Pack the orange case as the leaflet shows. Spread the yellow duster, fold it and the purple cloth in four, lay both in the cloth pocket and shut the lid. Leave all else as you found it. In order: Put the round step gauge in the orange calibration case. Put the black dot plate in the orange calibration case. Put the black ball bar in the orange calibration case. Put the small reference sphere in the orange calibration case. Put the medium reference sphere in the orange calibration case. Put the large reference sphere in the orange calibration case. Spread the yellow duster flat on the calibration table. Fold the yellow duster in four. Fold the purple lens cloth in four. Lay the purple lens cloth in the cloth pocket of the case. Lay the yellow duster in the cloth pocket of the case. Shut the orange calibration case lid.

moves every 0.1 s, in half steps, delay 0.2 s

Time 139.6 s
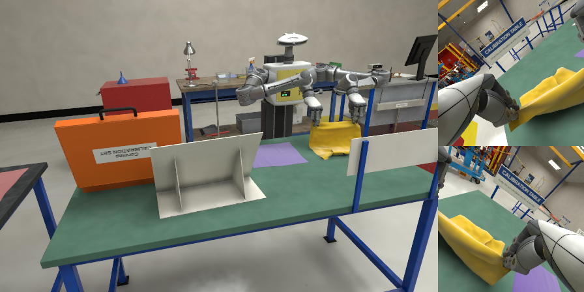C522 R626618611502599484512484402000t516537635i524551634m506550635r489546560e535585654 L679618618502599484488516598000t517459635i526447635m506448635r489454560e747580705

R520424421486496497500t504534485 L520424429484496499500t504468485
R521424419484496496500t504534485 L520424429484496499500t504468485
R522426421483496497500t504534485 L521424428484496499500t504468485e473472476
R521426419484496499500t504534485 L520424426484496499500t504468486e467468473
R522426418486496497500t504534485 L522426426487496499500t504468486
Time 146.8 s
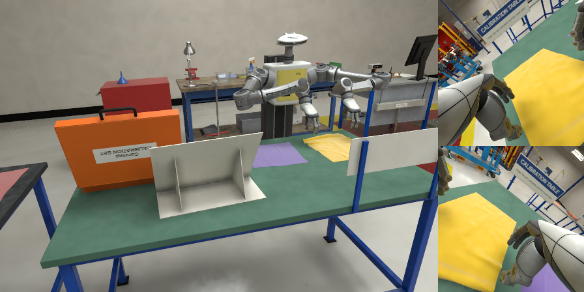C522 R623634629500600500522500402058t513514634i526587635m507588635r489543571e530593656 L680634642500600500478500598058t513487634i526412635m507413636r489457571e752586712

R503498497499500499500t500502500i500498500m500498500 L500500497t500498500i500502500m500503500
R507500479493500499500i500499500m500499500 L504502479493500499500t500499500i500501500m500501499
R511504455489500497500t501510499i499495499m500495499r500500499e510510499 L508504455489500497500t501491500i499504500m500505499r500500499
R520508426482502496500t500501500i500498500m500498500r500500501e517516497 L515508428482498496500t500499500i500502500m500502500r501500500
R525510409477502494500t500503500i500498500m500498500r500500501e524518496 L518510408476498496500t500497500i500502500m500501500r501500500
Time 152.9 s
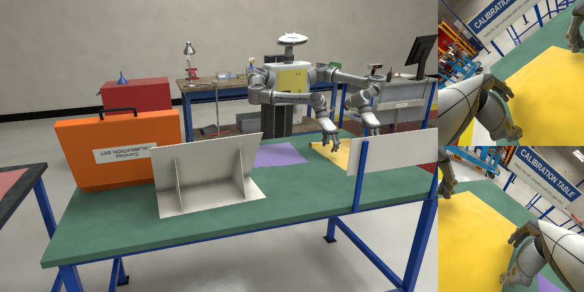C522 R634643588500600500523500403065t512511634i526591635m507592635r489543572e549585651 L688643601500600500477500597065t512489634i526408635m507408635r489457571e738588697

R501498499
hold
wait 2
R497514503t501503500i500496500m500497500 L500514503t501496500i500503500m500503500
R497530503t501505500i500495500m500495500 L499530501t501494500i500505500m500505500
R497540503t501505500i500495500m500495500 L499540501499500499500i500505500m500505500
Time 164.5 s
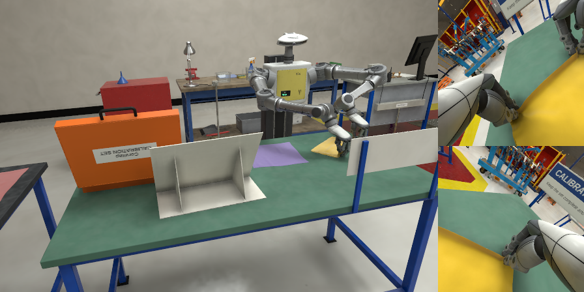C522 R649650582500600500560500420000t517542633i528558636m507559635r489545563e561593651 L685651621500600500440500580000t517457633i526440637m507441635r489455563e738574696

Rt496478499i498521498m499519499r500499505 Lt497522499i498481498m500478498r500501505
R500498500500502500500i498510498m500510499 L501496501500502500500t499507499i499493499r500501503
R504496496500508500500r500500502 L506496497500508500500
R511494491500514500500 L511494491500512500500
R514494489500516500500 L516494487500516500500
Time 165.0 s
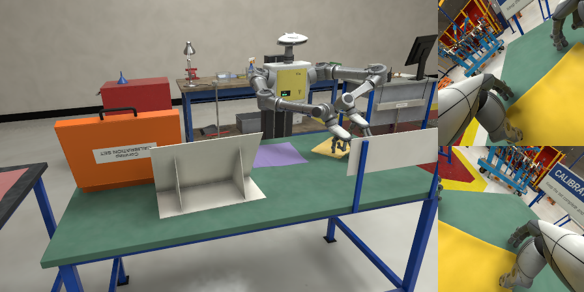C522 R649650581500600500558500419071t511507634i525594635m507594635r489543571e562592651 L686650621500600500442500581072t511493634i526405635m507405635r489456571e738574697

R514494489500518500500 L516494487500516500500
R514492489499518501500 L516494487499516499500
R514488489497518500500 L514488489497518500500
R514478491500520500500 L514476489499522501500
R508466494500524500500 L511466491500526500500e516478516
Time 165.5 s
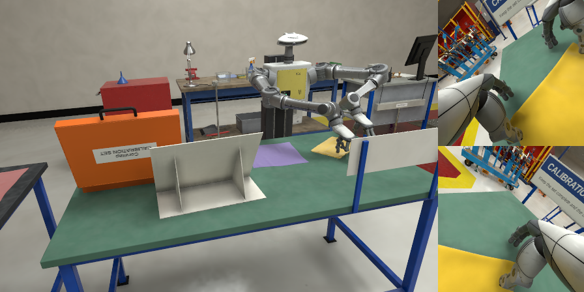C522 R653649578500600500545500411072t511507634i525595635m507595635r489543571e570589651 L690649617501600500454501589072t511493634i526405635m507405635r489456571e741573699

R501460507499522501500 L506460491500528500500e509468511
R486462525497518500500 L497462494500532500500e510474513
R459468558 L484468499500536500500e509482511
R439472584500502500500e401488497 L476472501500540500500e506486508
R430476599 L470476502499540501500e501484504
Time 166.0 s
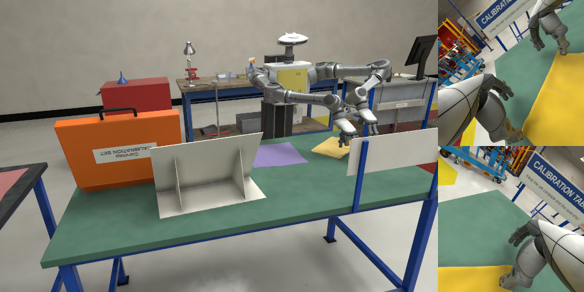C522 R651641582501600499530499405072t511507634i525595635m507595635r489543571e567582650 L691641615501600500480500598072t511493634i526405635m507405635r489456571e745566704

R431478601503496500500 L470476502499540501500e500484503
R435478599 L473478501500542500500
R441480594504500501500 L475480500500542500500
R455486582504506501500 L475486497500540500500
R473494567503512503500 L475492492501540501500
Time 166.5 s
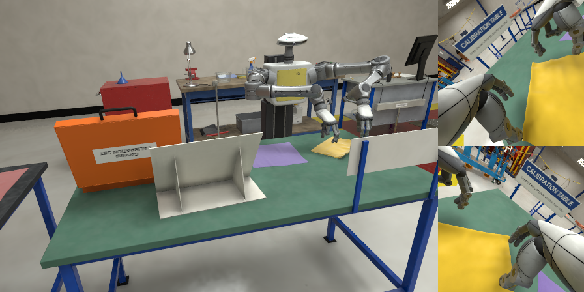C522 R635635606502600498531498405072t511507634i525595635m507595635r489543571e541578652 L684636615501600500517500599072t511493634i526405635m507405635r489456571e745561705

R496500550503518503500 L475498486501542501500
R511504537504524501500 L476504482499542501500
R521508530504528501500 L474506480499540501500
R524508527501530501500 L473506479500540500500
R526508525500530503500 L474506477500542500500
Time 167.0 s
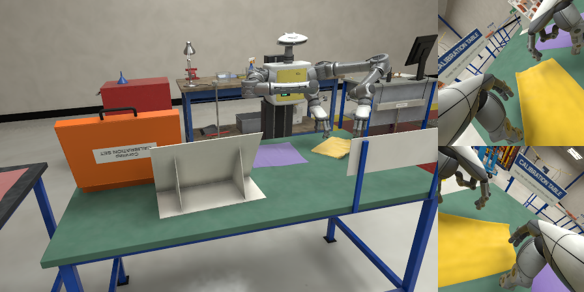C522 R633635617501600500516500401072t511507634i525595635m507595635r489543571e540576652 L678636612500600500548500588072t511493634i526405635m507405635r489456571e742559702

R526510523501530501500 L474510480500542500500
R526514517500532500500 L472514483499542499500
R527518513500536500500 L470518485499542499500
R525520506499538501500 L469520486500540500500
R524520504500536503500e565526500 L470520487500536500500
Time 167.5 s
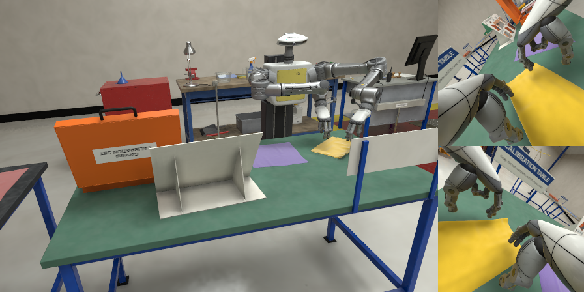C522 R639639622501600500488500401072t511507634i525595635m507595635r489543571e553578650 L671639606500600500576500565072t511493634i526405635m507405635r489456571e735562695

R518516501500528500500 L475516492500530500500
R511510503500520500500 L482508496500520500500
L490502499500510500500
hold
R500498503500500500500
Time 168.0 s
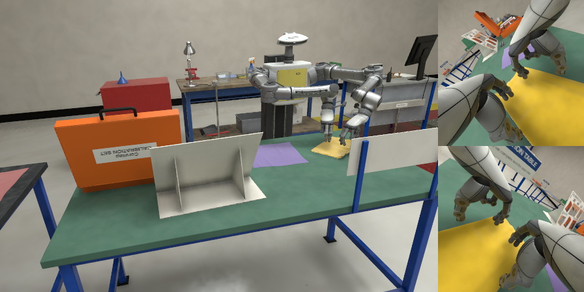C522 R644643622500600500463500407072t511507634i525595635m507595635r489543571e567583650 L665643603500600500590500543072t511493634i526405635m507405635r489456571e727573688

hold
hold
hold
R497514503t500502500i500499500m500499500 L497514503t500497500i500501500m500501500
R497532503497500500500t501505500i500495500m500496500 L496530504t501494500i500505500m500504500e490520493
R497540503t501506500m500495500 L497538503499500501500t501494500m500505500e491522494
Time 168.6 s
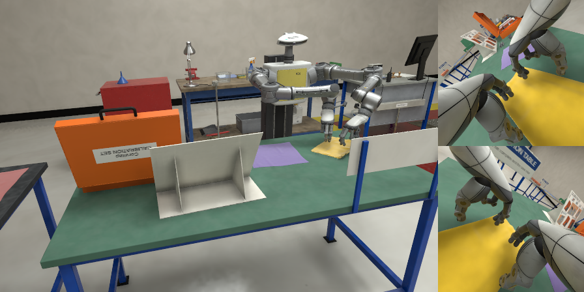C522 R644644622500600500463501407071t511507634i525595635m507595635r489543571e567583650 L665644603500600500590500543071t512492634i526405635m507405635r489456571e726574688

R497536503499500501500t501505500i500495500m500495500 L499532501t501495500i500505500m500505500
R497526503499500501500t501505500i500495500m500495500 L499526504t501496500i500505500m500505500
R499516501i500495500m500495500 L497516503t501496500i500505500m500505500
R499506501t501504500i500495500m500495500 Lt501496500i500505500m500505500
Rt501504500i500495500m500495500 L499500501t501496500i500505500m500504500
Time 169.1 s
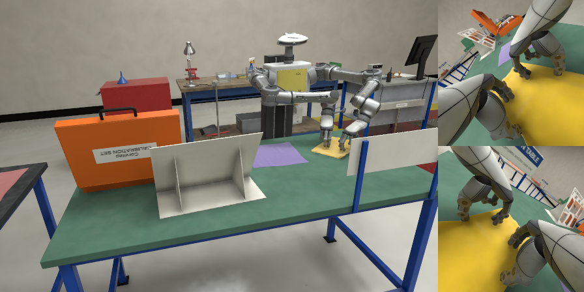C522 R644652623499600499463499407056t513514634i525586635m507587635r489543571e568588650 L665652603499600500590501543055t513484634i526413635m507413635r489456571e726578688

R499502501i500495500m500495500 Li500505500m500504500
Rt501504500i500495500m500495500 Lt501497500i500505500m500504500
Rt501504500i500495500m500495500 Lt500497500i499505500m500504500
Rt501505500i500495500m500495500 Lt501497500i499505500m500504500
Ri500495500m500495500 Lt501497500i500505500m500504500
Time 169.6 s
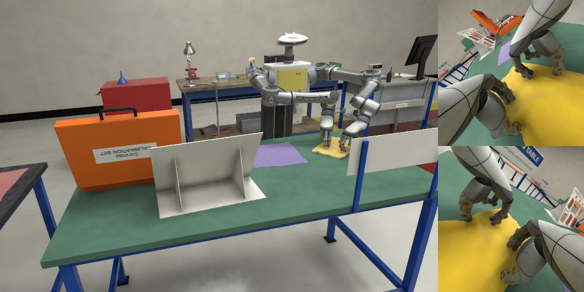C522 R644652623500600499463499407047t513516634i525579635m507580635r489543571e568588650 L665652603499600499590501543044t514480634i526419635m507419635r489456571e726578688

Rt501505500i500495500m500495500 Lt500497501i500505500m500504501
Rt501505500i500495500m500495500 Lt500497501i500506500m500504501
Rt501505500i500495500m500494500 Lt501496500i499506500m500505500
Rt501505500i500495500m500494500 Lt501494500i500506500m500506500
Rt501505500i500495500m500494500 Lt501494500i500507500m500506500
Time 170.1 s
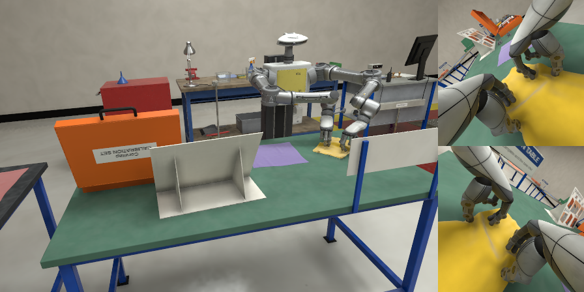C522 R644652623500600499463499407037t514520634i525572635m507574636r489543571e568588650 L665652603499600499590501543036t514477635i526425636m507424636r489456571e726578688

Rt501506500i500495500m500494500 Lt501495500i500507500m500506500
Rt501506500i500495500m500494499 Lt501495500i499508500m500506500
Rt501506500i500495500m499493499 L500502503t501495500i499509499m500506500
Rt501506500i500494500m499494500 Lt501495500i499510499m500506500
Rt501507500i500494500m500495500 Lt501495500i500509499m500506500
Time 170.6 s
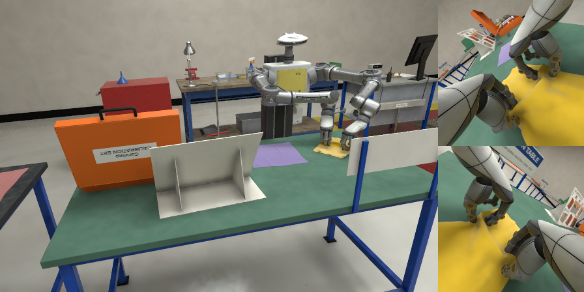C522 R644652623500600499463499407023t514525634i526564636m507564635r489543571e568588650 L665652603499600499590501543018t515468635i526433637m507434636r489456571e726578688

Rt501507500i500493499m500495500 Lt501495500i500508499m500506500
Rt501507500i500492499m500494500 Lt501494500i499509499m500506500
Rt501507500i499492499m500495500 Lt501494500i499508499m500507499
Rt501508500i499493499m500494500 Lt501493499i499508498m499507499
Rt501508499i499494498m500495499 Lm499502499
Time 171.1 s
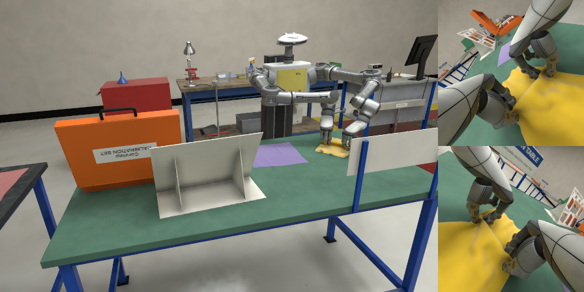C522 R644652623500600499463499407008t515532635i527557636m507556636r489543571e568588650 L665652603499600499590501543005t516463635i526443636m508441637r489456571e726578688

Rt501505499i499497499m500498499 Lt502485495i498508497m499508496r500500499
Rt502515495i498493497m499494496r500500499 Lt503474490i496512495m499513493r500500497
Rt503526491i496488495m499489494r500500497 Lt504466485i495516493m498517491
R497502503t504533487i495484493m498486492 L500500503t504467485r500500497
R497486503t504531487r500500497 L500486503t504468486r500500497
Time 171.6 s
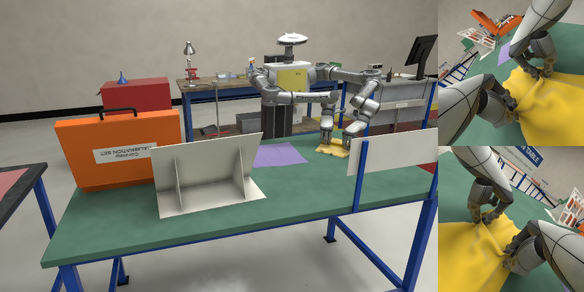C522 R644652622500600499463499407000t516538634i526553635m508553635r489543570e568588650 L665652603499600499590501543000t517461635i527447635m509444635r489456568e726578688

R497470503t503530487i496483493r500500497 L501468501t504467485m496515492r500500497
R497458503t504530487i499482492r500500497 L500456500499500499500t504467485r500499497
R496458504501500499500t504531487i500482492m498487493r500500497 L499456501500500497500t504466486r500499497
R496472504t504531487r500501497 L500470503t504466486r500499497
R497486503t504532486m498486492r500501497 Lt504466486r500499497
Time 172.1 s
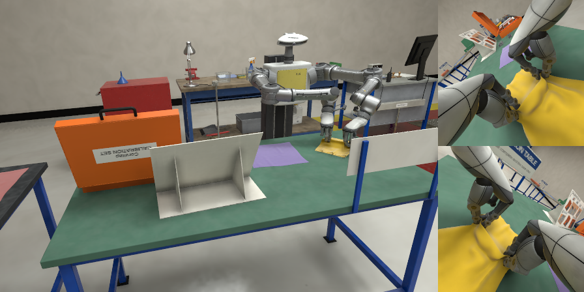C522 R644645622500600499463499407000t516538634i527551635m507551635r489543565e567584650 L665645603500600500590500543000t517461635i529447635m505447635r489455564e726574688

Rt504531487r500501497 L503496500t504467485m500514492
Rt504531487 Lt504467485r500499498
Rt504531487r500501498 Lt504466485r500499499
Rt504530487 Lt504467485i491515493
Rt504530487r500502499 Lt504467485
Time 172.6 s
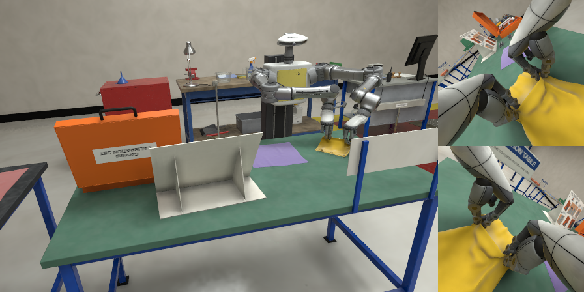C522 R644644622500600499463500407000t517540634i526553635m506551635r489545561e567583650 L665644603500600500590500543000t517460635i530447635m508447635r489454560e726573688

R490488510501492501500t504530487 L497486511499494499500t504467485
R479472518501484501500t504530487 L493470527499486499500t504467485
R466452528500474500500t504530487 L486450545499474499500t504467485e527432524
R458438537500466500500t504530487 L480436559500466500500t504467485e527408532
R453436535501460501500t504530487 L479434567499462501500t504467485e524406535
R458440531501458501500t504530487e421470509 L480440565500460500500t504467485
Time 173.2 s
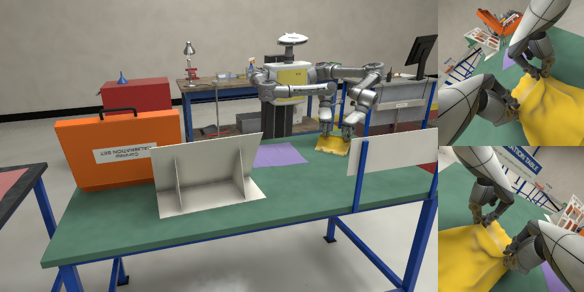C522 R641639625500600500472500404000t517539634i526553635m506551635r489547560e561579649 L663639608501600500586499551000t517460635i530447635m508446635r489454560e730566691

R465448521501458501500t504530487 L482450558501460501500t504467485
R470456516501458501500t504530487 L483456554500458503500t504467485
R473456510503458500500t504530487 L486458551499458501500t504467485
R476458510503458500500t504530487 L486460551500458500500t504467485
R476458510500458500500t504530487 L485460550500460500500t504467485
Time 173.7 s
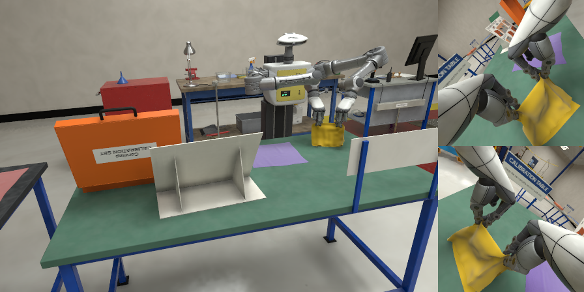C522 R631625631499600500511500401000t517540634i526553635m506551635r489547560e540570652 L658624624500600499560500580000t517459635i529447635m508446635r489454560e737547702

R475462509500458500500t504530487 L485462547500460500500t504467485
R482480493501462499500t504530487 L490482530500462500500t504467485
R490506473501466499500t504530487 L494508506501468499500t504467485
R500538449501474499500t504530487 L503540475503476500500t504467485e479524470
R507560434500482500500t504530487 L513562450503484500500t504467485e480542466
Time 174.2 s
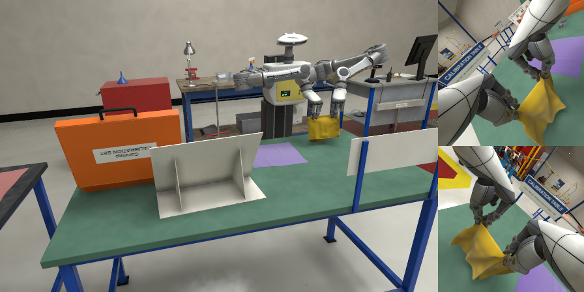C522 R627617631500600500544500410000t517540634i526553635m506551635r489547560e527569656 L654617634500600499528501596000t517459635i530447635m508446635r489454560e737545702

R513574425500488500500t504530487 L518574436500490500500t504467485e477554463
R514576424500490500500t504530487 L520578432499492499500t504467485
R514576421t504530487 L520576426t504467485
R514576418t504530487 L520576421t504467485
R514570421t504530487 L521570422t504467485
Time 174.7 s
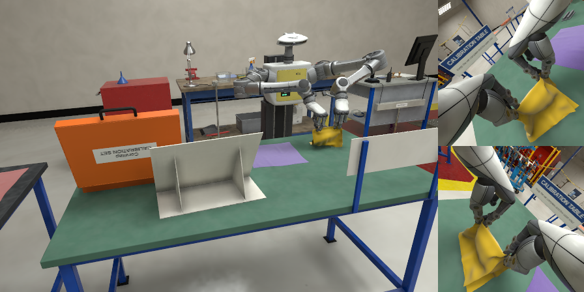C522 R630633614499600502556502417000t517540634i526553635m506551635r489547560e532580654 L657633619500600500516500599000t517459635i530447635m508446635r489454560e731557693

R511560429t504530487 L520562429t504467485e470552473
R508546443t504530487 L517546443497500500500t504467485e473540479
R506534455t504530487 L513532456t504467485e473528482
R501518473t504530487 L510518476t504467485e482520487
R500506489t504530487 L507508490t504467485e491512494
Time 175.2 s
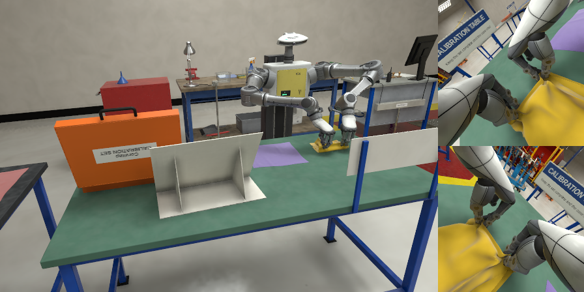C522 R634649596499600502556502417000t517540634i526553635m506551635r489547560e541589652 L661648602500600501516499599000t517459635i530447635m508446635r489454560e724568687

Rt504530487 L506502500t504467485e497510497
Rt504530487 Lt504467485
Rt504530487 L506502500500500500500t504467485
Rt504530487 Lt504467485
Rt504530487 Lt504467485
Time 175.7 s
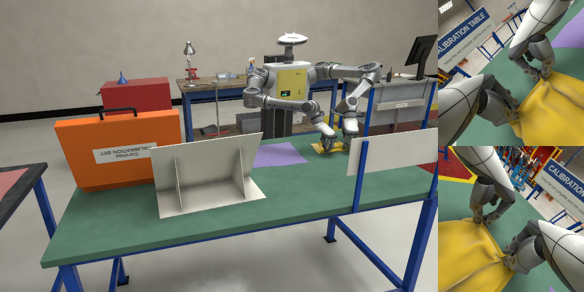C522 R634650594500600501556501417000t517540634i526553635m506551635r489547560e542590652 L661650599500600500516500599000t517459635i530447635m508446635r489454560e723568687

Rt503527489i496487495m499490494 Lt503471488i492512495m497511494
R496496501t500508496i501507501m501508499r500498504 L504500501t500491495i496497500m499495499r500502504
Rt496483500i503527502m501529502r500499507 Lt497517499i499477501m500478501r500501506
Rt495471500i500532500m500533502r500498509 Lt495527500i500469499m502465501r500503508
Rt495470501i499524499m499524500r500498507 Lt495533500i499473499m501471500r500502507
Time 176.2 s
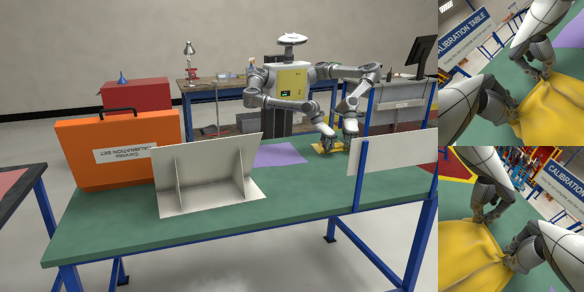C522 R634650594500600501556501417000t517542633i527557636m507555634r489545563e542590652 L661650599500600500515500599000t517457634i526442637m506443635r489455562e723568687

Rt498485500i498514498m499514499 Lt497518500i498484499m500485499r500501505
R501494496 L503496497t499506500
R503492477i499503500 L508492480i500498500
R501484465 L515482467t500499500
R496468462 L520464466
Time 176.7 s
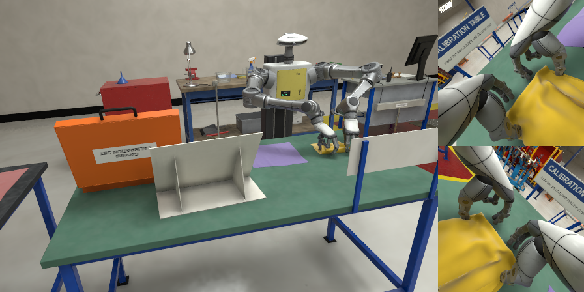C522 R634650593499600501556501417060t512512634i526589635m507588635r489543571e543590652 L662650598500600500516500599060t512488634i525411636m507411635r489457571e723568686

R487444473 L524442482
R477418492 L525416506e513444516
R470410521497502500500 L527410538500498500500
R465424558499506499500 L524424575500494500500
R461444588500508500500 L520448602500490500500
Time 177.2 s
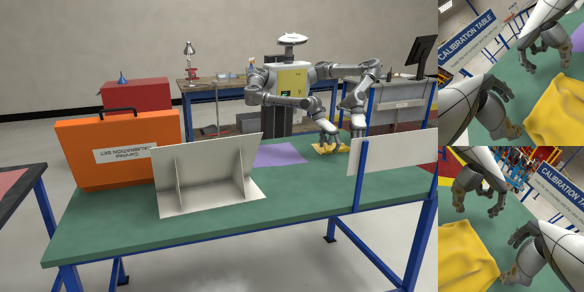C522 R631637586500600501556501417060t512512634i525589636m506589635r489543571e541582652 L668637594500600500516500599060t512487634i526411636m507411635r489456571e725557689

R461458602501510501500 L517462613500490500500e557464554
R462464606501512501500 L516468615503490500500
R461468608503514500500 L517470616503490500500
R462468606504512501500e453480521 L517468616503490500500
R465468603503512503500e460480520 L517470613503490500500
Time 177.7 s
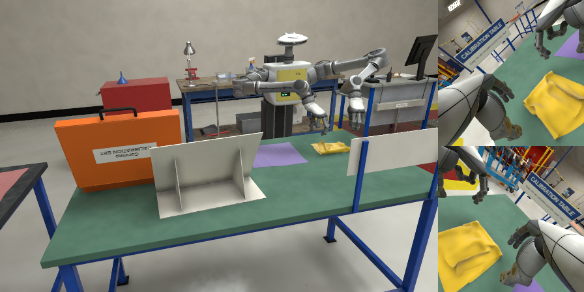C522 R622626605500600499550499413060t512512634i525589636m506589635r489543571e526574656 L672625616500600499508501600060t512487634i526411636m507411635r489456571e738550701

R469472593503510503500e469480517 L513474600503490500500
R476480572501508501500e479484513 L509482579503492500500
R485486547503506500500e493486507 L506486551
L501494524
hold
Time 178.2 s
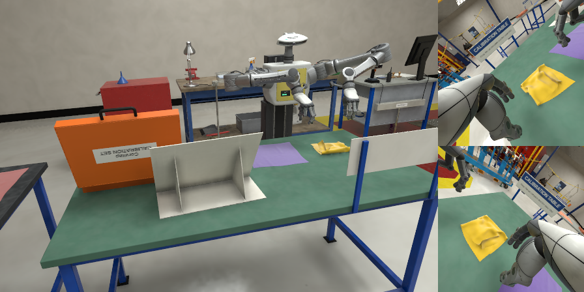C522 R613618630500600499541499409060t512512634i525589636m506589635r489543571e515567662 L676618643500600498500502600060t512487634i526411636m507411635r489456571e750544717

R500498503 L499500501
L500500503
R499498504
hold
L501498501
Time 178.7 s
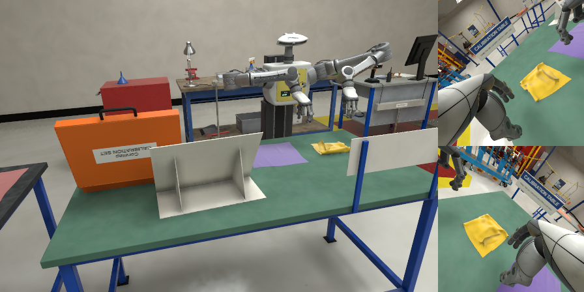C522 R612618632500600500540500408060t512512634i525589636m506589635r489543571e515567662 L676618645500600500499500600060t512487634i526411636m507411635r489456571e750543718

hold
hold
hold
B500498500
B501490500
B503478500
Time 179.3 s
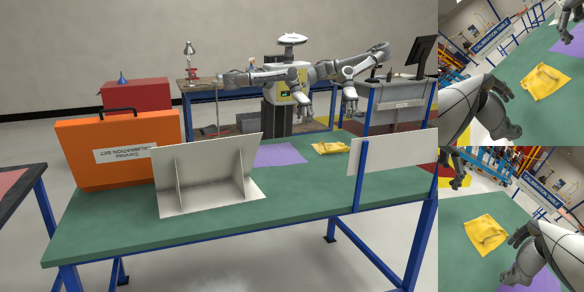C522 R612618632500600500540500408060t512512634i525589636m506589635r489543571e514567662 L677618645500600500499500600060t512487634i526411636m507411635r489456571e750543718

R494500500500500500500 B505466500
B506455500
B507445501
L497498503 B508438501
B509434501
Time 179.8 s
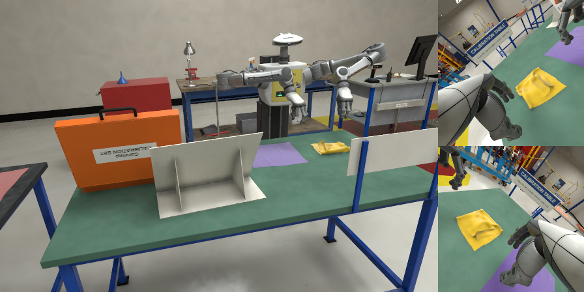C522 R598618626499600500540501408060t512512634i525589636m506589635r489543571e497567656 L662618640500600500500500600060t512487634i526411636m507411635r489456571e732543711

B509431500
B509431500
B508435500
B508441500
B507449500
